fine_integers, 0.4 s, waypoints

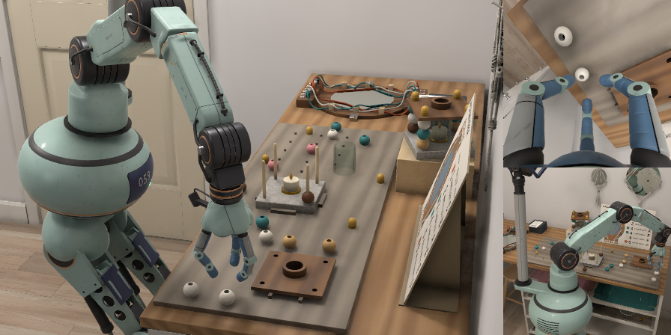R 429 -446 865, -1 1 -100, 86 52 0, 44, tips 0 -30 146, 26 15 146, -26 15 146. Base. Camera 832 -1617 1640, -26 87 -42, 96 27 -3
42886,-44617,86474,-15407,-27241,-23,4364,0,-2987,14632,2589,1508,14633,-2563,1485,14613,0,0,0

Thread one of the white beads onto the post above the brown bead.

42706,-45619,85368,-15797,-27108,19,4403,0,-2995,14631,2576,1510,14638,-2568,1497,14607,0,2,0
